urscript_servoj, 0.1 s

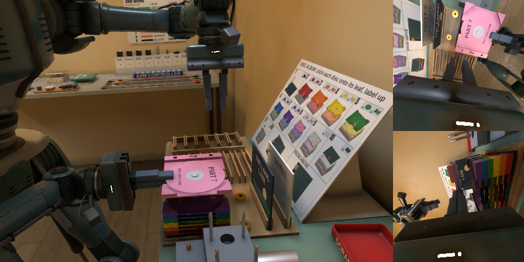R joints 32 26 -98 110 116 72 9, 390 21 113, 93 35 0, 0 1 -100, 0. L joints 82 38 -75 102 86 -95 -7, 463 136 235, 3 -9 -100, -93 -35 0, 18. Torso joints 405. Base. Camera 603 -435 421, -28 88 -39, 96 29 -5
servoj([0.5627, 0.4518, -1.7030, 1.9201, 2.0292, 1.2643, 0.1649]) # right
rq_move(255) # right
servoj([1.4239, 0.6714, -1.3092, 1.7827, 1.5085, -1.6647, -0.1167]) # left
rq_move(213) # left
set_torso([0.405])
set_base([0.000, 0.000, 0.0000])

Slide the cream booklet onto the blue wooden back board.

servoj([0.5613, 0.4402, -1.7000, 1.9226, 2.0330, 1.2684, 0.1506]) # right
rq_move(254) # right
servoj([1.4770, 0.5382, -1.3724, 1.4757, 1.4912, -1.6564, -0.2833]) # left
set_torso([0.400])
